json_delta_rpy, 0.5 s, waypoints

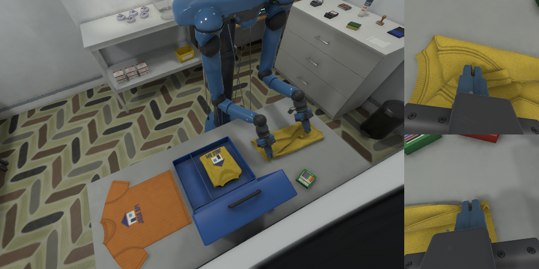R 594 -124 811, 69 -5 -72, -7 -100 0, 3. L 578 182 827, 74 -5 -67, -7 -100 0, 4. Base. Camera 874 -653 1823, -51 21 -83, 48 87 -8

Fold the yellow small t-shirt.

{"right": {"position": {"x": -6.8, "y": -3.2, "z": -1.3}, "rotation": {"roll": -0.2, "pitch": -5.6, "yaw": -0.3}, "grip": 0.19}, "left": {"position": {"x": -14.2, "y": 1.3, "z": -6.8}, "rotation": {"roll": -0.6, "pitch": -5.0, "yaw": 0.5}, "grip": 0.13}, "base": {"forward": 0.0, "left": 0.1, "turn_left": 0.0}}
